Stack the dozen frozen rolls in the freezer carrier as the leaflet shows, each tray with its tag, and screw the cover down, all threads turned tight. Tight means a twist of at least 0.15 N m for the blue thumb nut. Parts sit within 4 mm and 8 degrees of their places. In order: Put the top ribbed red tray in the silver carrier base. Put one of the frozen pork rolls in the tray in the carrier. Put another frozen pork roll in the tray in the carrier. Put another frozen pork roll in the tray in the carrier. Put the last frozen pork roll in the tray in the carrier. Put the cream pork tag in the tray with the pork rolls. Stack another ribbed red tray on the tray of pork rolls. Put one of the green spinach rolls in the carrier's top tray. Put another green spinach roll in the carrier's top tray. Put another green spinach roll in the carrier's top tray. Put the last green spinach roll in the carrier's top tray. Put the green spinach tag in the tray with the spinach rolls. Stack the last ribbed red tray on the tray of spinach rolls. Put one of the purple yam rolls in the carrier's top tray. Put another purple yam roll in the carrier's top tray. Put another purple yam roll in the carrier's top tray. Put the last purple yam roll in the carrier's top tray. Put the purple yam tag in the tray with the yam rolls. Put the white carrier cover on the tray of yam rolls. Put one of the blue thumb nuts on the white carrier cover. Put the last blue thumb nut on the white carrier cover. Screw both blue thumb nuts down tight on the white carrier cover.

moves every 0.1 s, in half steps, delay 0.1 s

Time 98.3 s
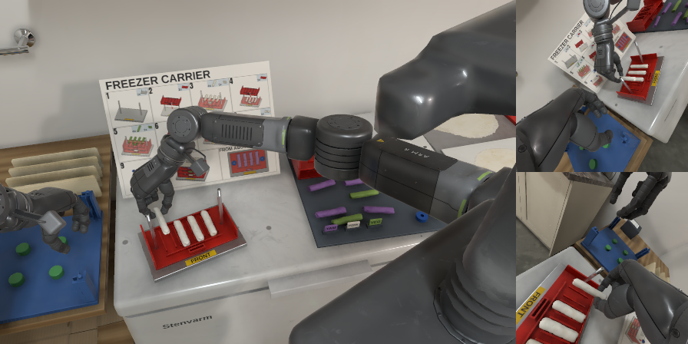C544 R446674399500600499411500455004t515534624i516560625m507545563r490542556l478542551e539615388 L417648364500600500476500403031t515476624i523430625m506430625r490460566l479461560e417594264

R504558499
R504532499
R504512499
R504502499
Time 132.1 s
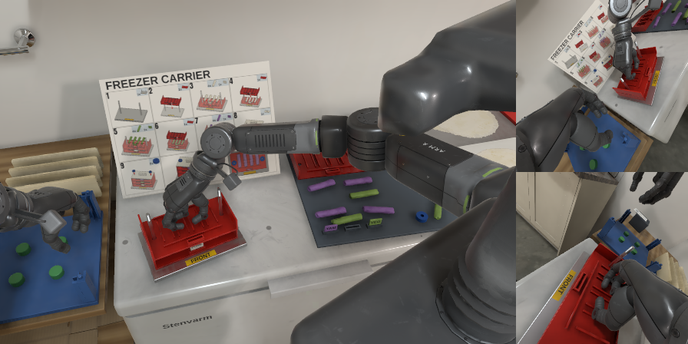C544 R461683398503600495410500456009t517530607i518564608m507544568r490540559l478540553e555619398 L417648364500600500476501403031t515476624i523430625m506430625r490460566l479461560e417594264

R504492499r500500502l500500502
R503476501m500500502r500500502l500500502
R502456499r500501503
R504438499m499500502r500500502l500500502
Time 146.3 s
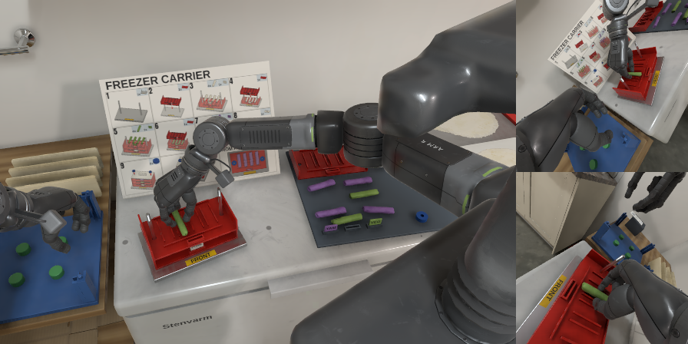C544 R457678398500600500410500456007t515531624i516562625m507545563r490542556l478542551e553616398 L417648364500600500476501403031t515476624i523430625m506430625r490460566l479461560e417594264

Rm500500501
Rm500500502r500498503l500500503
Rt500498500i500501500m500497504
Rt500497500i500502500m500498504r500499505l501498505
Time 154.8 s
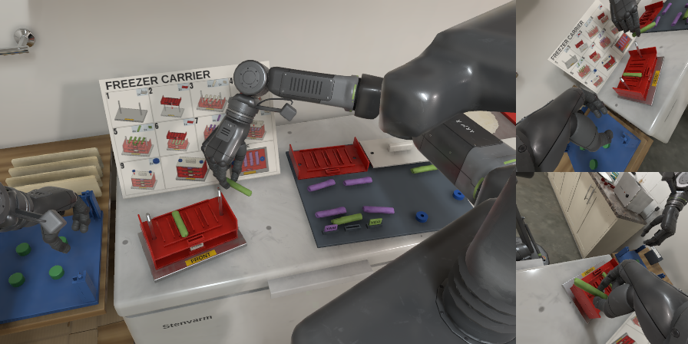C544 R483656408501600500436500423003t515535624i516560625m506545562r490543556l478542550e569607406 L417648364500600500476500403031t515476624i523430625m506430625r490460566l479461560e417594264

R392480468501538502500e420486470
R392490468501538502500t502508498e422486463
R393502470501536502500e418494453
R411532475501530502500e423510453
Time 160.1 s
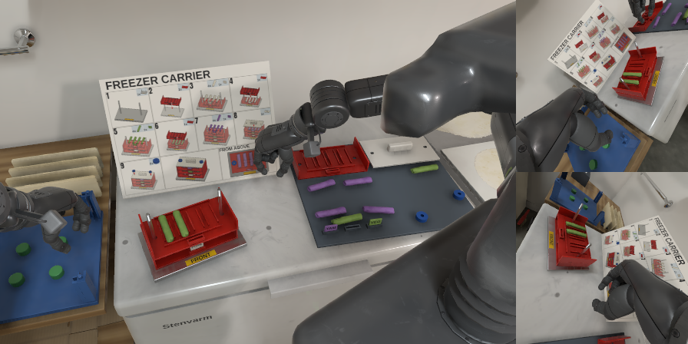C544 R512660420502600507403500523010t515529625i516565626m506543574r490540566l479539559e611595407 L418648364500600500476501403031t515476624i523430625m506430625r490460566l479461560e417594264

R613514535503534498500
R611514536503534498500
R613514535505534497500e579506459
R610514535503534498500
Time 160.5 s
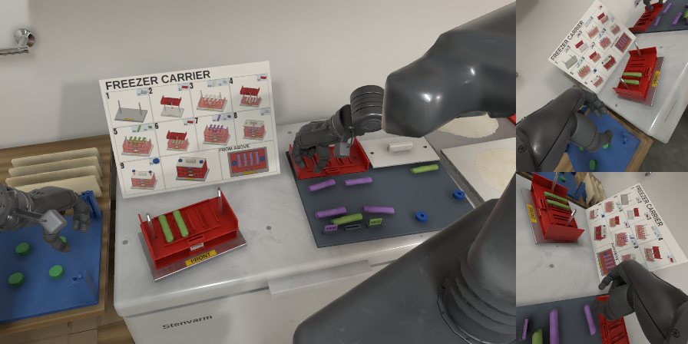C544 R534663428504599509411499546011t515528625i515565625m507544574r490540566l478539559e630597401 L418648364500600500476501403031t515476624i523430625m506430625r490460566l479461560e417594264

R611514536502534496500
R611514536502534496500
R611512536504534495500
R611512536504534495500
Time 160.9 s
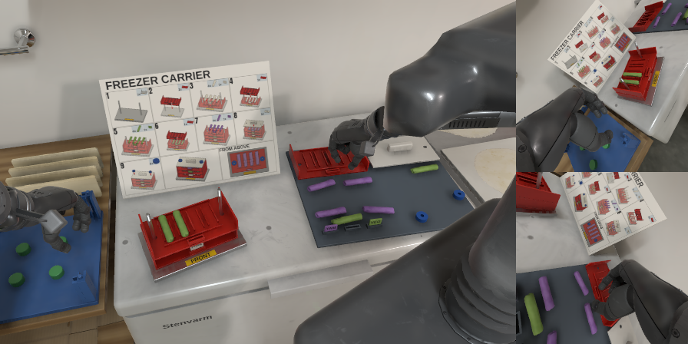C544 R556666435508599510424500565011t515528625i515565625m507544574r490540566l478539559e643599392 L418648364500600500476500403031t515476624i523430625m506430625r490460566l479461560e417594264

R611514536502534496500
R608514536502534496500
R608514536502534496500
R609514538502534496500
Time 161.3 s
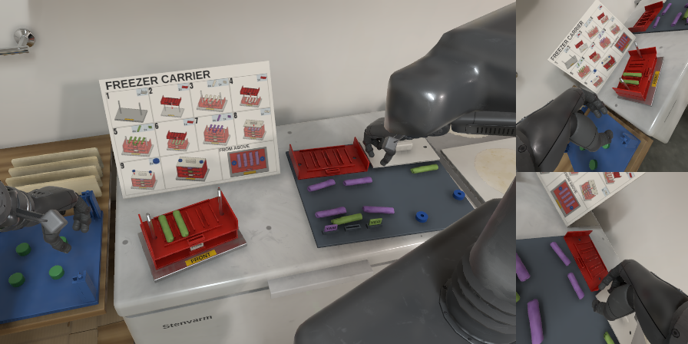C544 R578669442513599509441500581011t515528625i515565625m507544574r490540566l478539559e653600382 L418648364500600500476500403031t515476624i523430625m506430625r490460566l479461560e417594264

R609514538502534496500
R609516538504534495500
R608522536502534496500
R602530533502532496500
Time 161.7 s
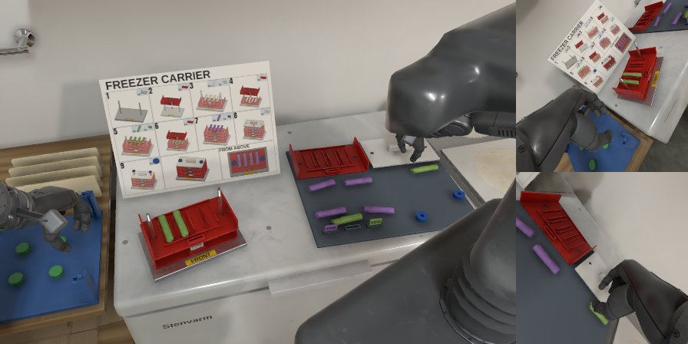C544 R600673450517598507462500592011t515528625i515565625m507544574r490540566l478539559e659601375 L418648364500600500476500403031t515476624i523430625m506430625r490460566l479461560e417594264

R569542521501522497500
R531550511501510497500
R507536503
hold
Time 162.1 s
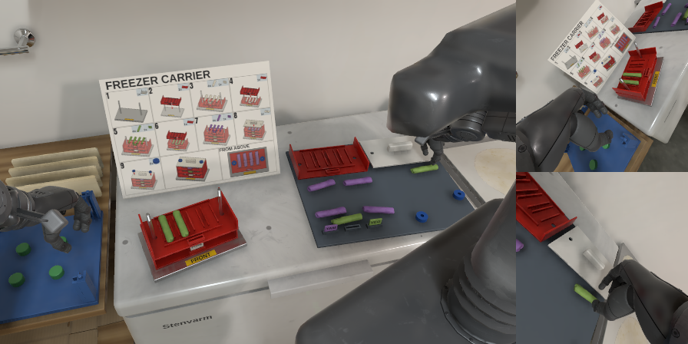C544 R615681455520598504477500597011t515528625i515565625m507544574r490540566l478539559e659601375 L418647364500600500476500403031t515476624i523430625m506430625r490460566l479461560e417594264

hold
hold
hold
hold
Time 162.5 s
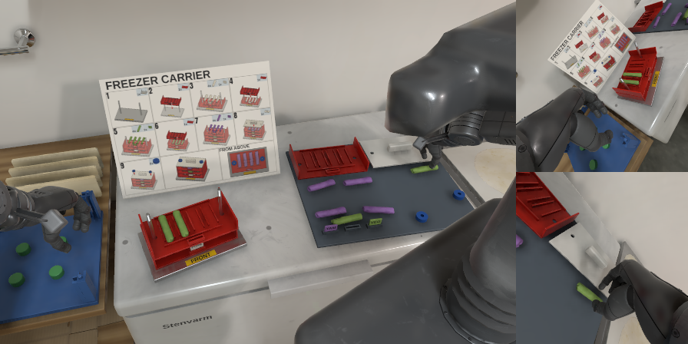C544 R615683455520598504477500597011t515528625i515565625m507544574r490540566l478539559e659601375 L418648364500600500476500403031t515476624i523430625m506430625r490460566l479461560e417594264

R494498499
hold
hold
hold
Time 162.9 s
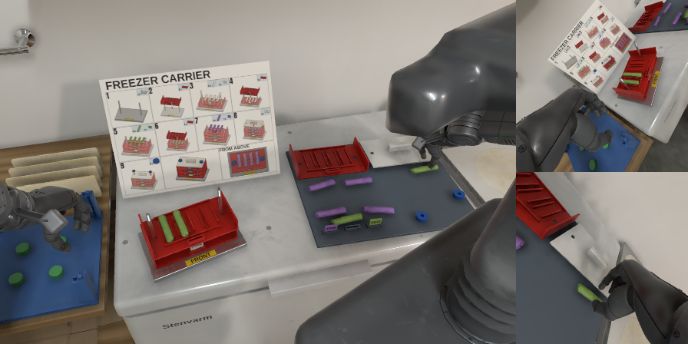C544 R614683455520598505477500597011t515528625i515565625m507544574r490540566l478539559e658601376 L418648364500600500476500403031t515476624i523430625m506430625r490460566l479461560e417594264

R496514498
R493528497
R493536497
R497530499
R499518498
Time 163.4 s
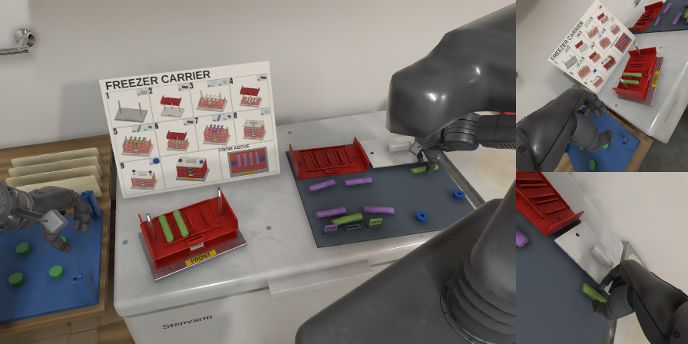C544 R613687454520598505477500597011t515528625i515565625m507544574r490540566l478539559e657602378 L418648364500600500476500403031t515476624i523430625m506430625r490460566l479461560e417594264

R499506498
hold
Rt500503500i500499501
Rt500506500i500496501
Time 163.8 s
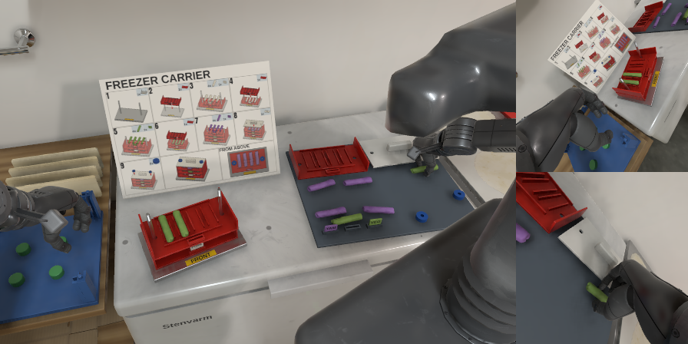C544 R613690454520598505477500597011t515528625i515565625m507544574r490540566l478539559e656602379 L418648364500600500476500403031t515476624i523430625m506430625r490460566l479461560e417594264

hold
R502498499500502500500t500502499i500496499
Rt500506498i501491497m500500498r500500498l501500499
Rt501510497i502488496m500500497r500500497l501500497
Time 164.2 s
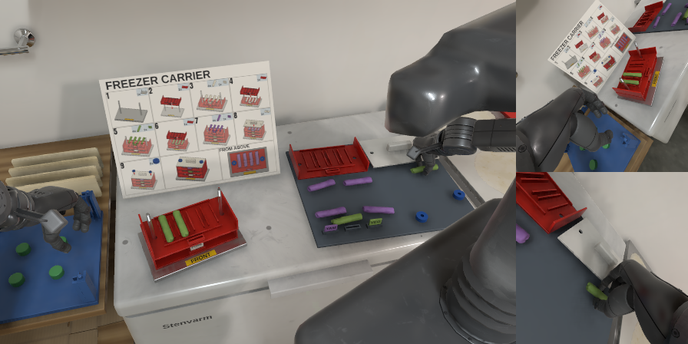C544 R613690454520598504477500597006t515532624i515563626m507544574r490540566l478539559e656602379 L418648364500600500476500403031t515476624i523430625m506430625r490460566l479461560e417594264

R499498498t501511497i502491497
Rt501508498i501495499m500500497r500500497
Rt500504499i500497499m500500497r500500497l500500498
Rm500500497l500501498
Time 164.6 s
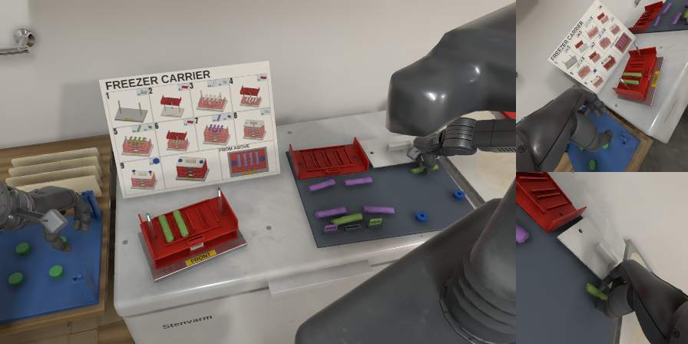C544 R613690454520598504478500597004t515534624i516561625m507544571r490540563l479539556e656602379 L418648364500600500476500403031t515476624i523430625m506430625r490460566l479461560e417594264

Rm500500497r500501498
Rt501504499
hold
hold
